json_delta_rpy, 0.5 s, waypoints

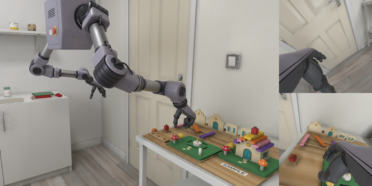R 380 -454 885, -4 31 -95, 96 -24 -12, 40, tips 15 19 124, 23 75 125, 5 74 125, -11 40 66, -27 38 60. L 329 386 891, 0 1 -100, -100 0 0, 96, tips 15 12 123, 26 -105 124, 5 -106 125, -16 -106 122, -40 -102 103. Base. Camera -386 -1149 1237, 58 79 -18, 81 -59 1

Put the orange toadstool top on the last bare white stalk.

{"right": {"position": {"x": -16.4, "y": 138.5, "z": -2.7}, "rotation": {"roll": -26.3, "pitch": 3.9, "yaw": 23.9}, "grip": 0.43, "thumb": {"thumb_x": 0.0, "thumb_y": -1.0, "thumb_z": 0.0}, "index": {"index_x": 0.0, "index_y": 0.3, "index_z": 0.0}, "middle": {"middle_x": 0.0, "middle_y": 1.4, "middle_z": 0.0}, "ring": {"ring_x": 0.0, "ring_y": 0.0, "ring_z": -0.4}, "little": {"little_x": 0.0, "little_y": 0.0, "little_z": -0.4}}, "left": {"position": {"x": -0.1, "y": 0.6, "z": 0.8}, "rotation": {"roll": -0.5, "pitch": -0.2, "yaw": 0.0}}, "base": {"forward": 0.0, "left": 0.1, "turn_left": 0.0}}
